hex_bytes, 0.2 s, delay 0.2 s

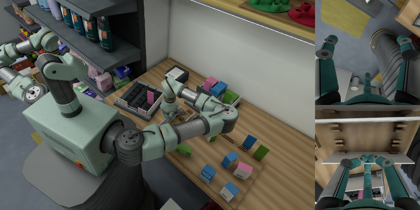R 66 862 661, 0 100 0, -96 0 -27, 4, tips 0 -8 147, 8 4 147, -10 6 148. L -505 725 832, 0 100 0, 97 0 22, 142, tips 0 82 147, 71 -41 147, -71 -41 147. Base. Camera 929, 0 75 66, 100 -1 0

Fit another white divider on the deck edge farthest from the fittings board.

800802728800800800F7880080F7FA7F57FC7F28127F77F2800800800800800800000800800800800800800800800800800800800
